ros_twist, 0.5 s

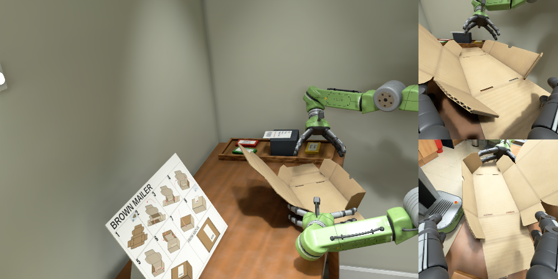R 591 -226 867, -15 75 -65, 94 31 14, 126, tips 18 -87 139, 18 87 139, -18 87 139, -18 -88 138. L 548 91 807, 3 -98 -21, -100 -3 0, 126, tips 18 101 127, 18 -101 130, -18 -100 130, -18 100 130. Base. Camera 374 1415 1638, 34 -86 -38, -94 -32 -12

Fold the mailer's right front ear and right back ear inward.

right_twist: {linear: {x: 0.004, y: 0.033, z: 0.055}, angular: {x: -0.21, y: -0.40, z: 0.53}}
right_gripper: {position: 0.126}
right_thumb: {thumb_x: 0.000, thumb_y: 0.007, thumb_z: 0.003}
right_index: {index_x: 0.000, index_y: -0.015, index_z: 0.009}
right_middle: {middle_x: 0.000, middle_y: -0.018, middle_z: 0.009}
right_ring: {ring_x: 0.000, ring_y: 0.015, ring_z: 0.009}
left_twist: {linear: {x: 0.000, y: 0.000, z: 0.000}, angular: {x: 0.00, y: 0.00, z: 0.00}}
left_gripper: {position: 0.126}
left_thumb: {thumb_x: 0.000, thumb_y: 0.000, thumb_z: 0.000}
left_index: {index_x: 0.000, index_y: 0.002, index_z: 0.003}
left_middle: {middle_x: 0.000, middle_y: -0.002, middle_z: -0.001}
left_ring: {ring_x: 0.000, ring_y: 0.002, ring_z: -0.001}
cmd_vel: {linear: {x: 0.000, y: 0.000}, angular: {z: 0.000}}
